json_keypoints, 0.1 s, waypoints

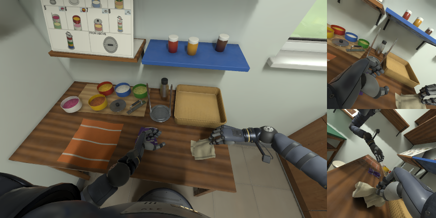R 412 -191 103, 0 56 -83, -1 83 56, 0, tips 15 36 125, 22 50 125, 4 53 126, -12 47 122, -27 49 110. L 372 59 155, 43 -80 -42, -88 -48 0, 41, tips 15 -19 125, 21 -74 126, 4 -75 126, -13 -75 122, -28 -77 110. Base. Head 8 52. Camera 124 10 695, 61 9 -79, 14 -99 0
{"right": {"points": [412.1, -258.7, 202.2, 411.9, -199.8, 97.2, 411.8, -183.2, 108.4], "thumb": [15.4, 36.2, 125.5], "index": [22.2, 49.6, 125.4], "middle": [3.7, 52.7, 126.0], "ring": [-12.5, 47.1, 121.6], "little": [-27.1, 49.2, 109.7]}, "left": {"points": [320.2, 154.8, 205.8, 345.3, 44.6, 155.3, 398.7, 73.6, 155.2], "thumb": [14.7, -18.8, 124.6], "index": [20.8, -74.3, 125.8], "middle": [4.2, -74.8, 125.5], "ring": [-12.9, -74.8, 121.7], "little": [-27.5, -77.2, 109.7]}, "base": [0.0, 0.0, 0.000], "head": [0.140, 0.908]}

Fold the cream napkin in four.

{"right": {"points": [414.0, -308.0, 166.5, 413.4, -245.3, 63.7, 413.4, -229.2, 75.5], "thumb": [16.6, 55.7, 119.4], "index": [20.3, 41.1, 121.6], "middle": [4.3, 46.6, 122.9], "ring": [-12.5, 47.0, 121.6], "little": [-27.0, 49.2, 109.7]}, "left": {"points": [320.6, 155.1, 206.8, 345.4, 45.1, 155.6, 399.1, 74.1, 155.7], "thumb": [14.6, -19.0, 124.5], "index": [20.8, -74.7, 125.8], "middle": [4.2, -74.7, 125.5], "ring": [-12.9, -74.7, 121.7], "little": [-27.5, -77.0, 109.7]}, "base": [0.3, 0.0, -0.001], "head": [0.142, 0.908]}
